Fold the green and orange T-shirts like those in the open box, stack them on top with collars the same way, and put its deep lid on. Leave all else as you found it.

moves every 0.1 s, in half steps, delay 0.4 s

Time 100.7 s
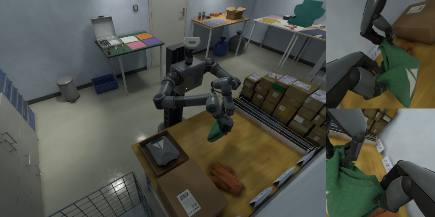C543 R590705420500600500597500476001t516531623i524549624m506548625r487548621e490683465 L599705452500600500481500598002t518459623i525436623m506444626r487446621e645701539

B500500421
B500500424
B500500428
B500500433
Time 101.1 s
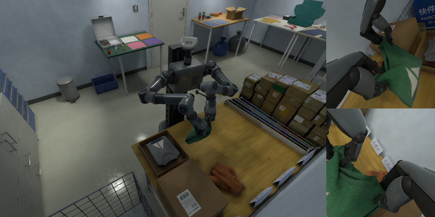C543 R549705414500600500589500454001t515531623i524549624m506548625r487548621e464683481 L566705442500600500504500600002t518459623i525436624m506444626r487446621e631701516

B500500438
B500500446
R502500499 L503498501 B500500455
B500500464
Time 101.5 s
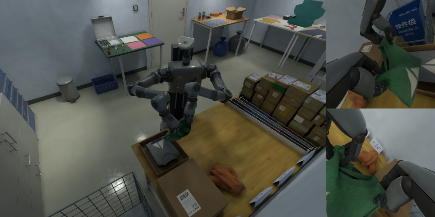C543 R510705417500600500575500434001t515531623i524549624m506549625r487548621e442683503 L533705441500600500527500596002t518459622i525436624m506444626r487446621e613701498

R504498500 B500500473
L504500500 B500500482
R503498498 L506500499 B500500492
hold
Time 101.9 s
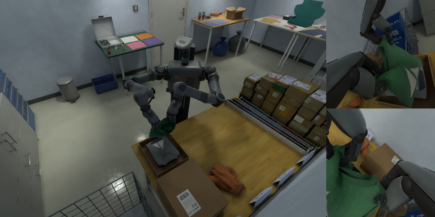C543 R482705426500600500563500423001t515532623i524549624m506549625r487548621e430683521 L509705445500600500543500590002t518459622i525436624m506444626r487446621e598701487

R502500499
hold
hold
hold
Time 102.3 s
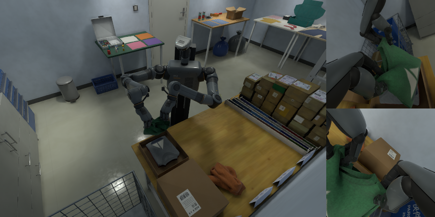C543 R473705429500600500558500419000t515532623i524549624m506549625r487548621e427683528 L501705447500600500549500587002t519459622i525436624m506444626r487446621e592701484

hold
hold
hold
hold
